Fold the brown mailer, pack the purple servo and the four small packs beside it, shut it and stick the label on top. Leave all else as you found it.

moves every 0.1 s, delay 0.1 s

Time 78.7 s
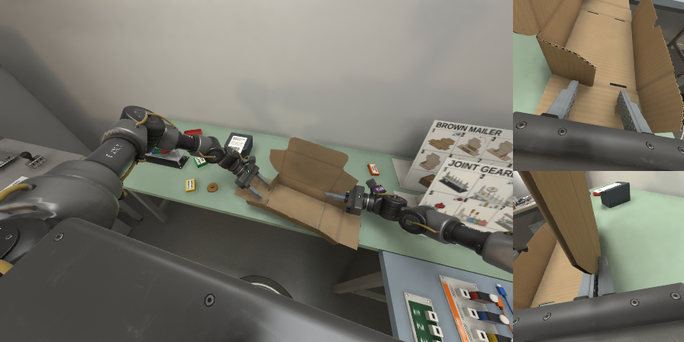C551 R575650340414527543546504589003e644587259 L512659349573557462454500411060e426574344

L453498484501500503500e457488489
L462496465502500505500e455488486
L469493454503500507500e455488483
L472491447504501508500
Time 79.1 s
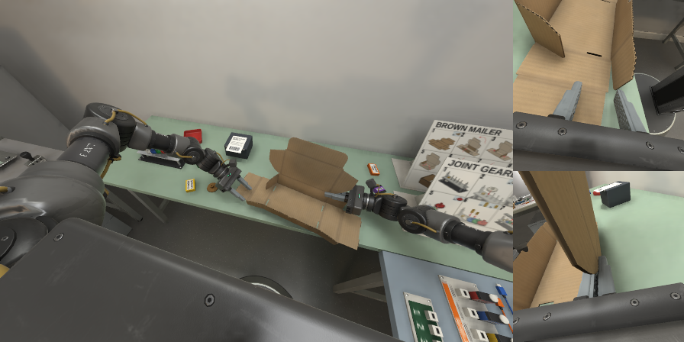C551 R575650340414527543546503589003e644587259 L494658341570562464454500411050e409569340

L478491448504501508500e467490484
L502490459502501506500e487499493
L530488472501500504500
L547488481
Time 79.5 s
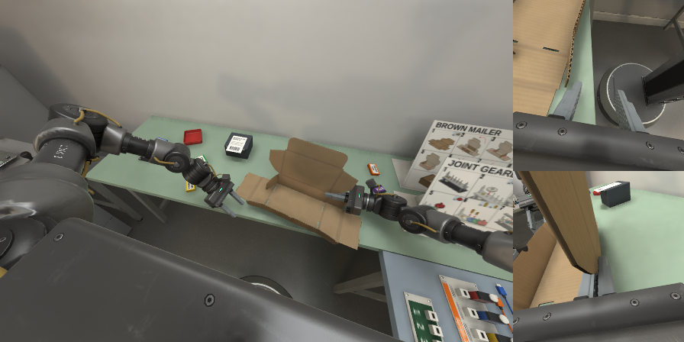C551 R575650340414528543546503589003e644587260 L490654323564570467454501411050e396566335

L550490483
L550492484
L549494487
L549495499500500500500e547502515
